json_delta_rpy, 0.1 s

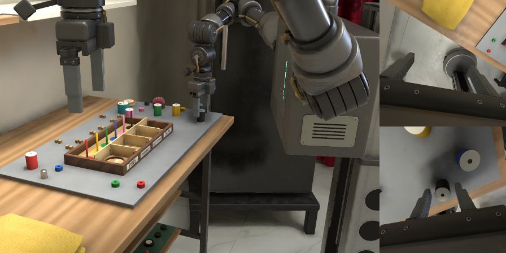R 351 -405 52, -1 0 -100, -52 -85 0, 48. L 499 405 352, 0 0 -100, 0 -100 0, 110. Camera 284 1044 549, 7 -93 -36, -100 -8 2

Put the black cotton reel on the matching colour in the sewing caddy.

{"right": {"rotation": {"roll": -0.1, "pitch": -0.2, "yaw": 0.0}}}
